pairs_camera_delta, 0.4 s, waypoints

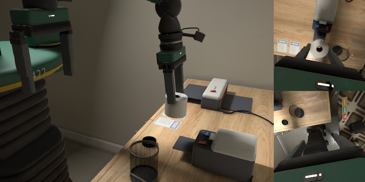R -187 -29 522, 0 93 37, -41 34 -85, 110. L 120 13 741, 13 94 30, -47 33 -82, 66. Camera 1292, 0 -93 -37

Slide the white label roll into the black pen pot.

R: position x=+0 y=+0 z=-1 rotation rx=+0.0 ry=+0.0 rz=-0.1 | L: position x=-103 y=+60 z=-109 rotation rx=-0.1 ry=+10.9 rz=+4.6 grip=-10
